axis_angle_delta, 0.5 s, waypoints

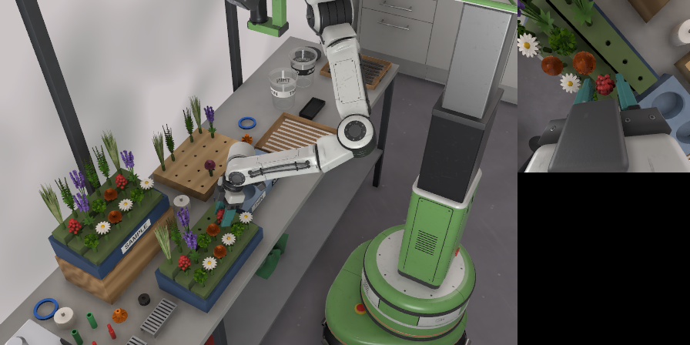R 453 438 896, 19 28 -94, 82 -57 0, 44. Base. Camera -285 1319 2192, 40 -59 -70, -85 -52 -5

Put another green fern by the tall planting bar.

position: 1.6 -1.3 6.3; rotation: 0.01 -0.01 -1.00 4.0; gripper: 5.2
base: 0.0 0.0 0.0
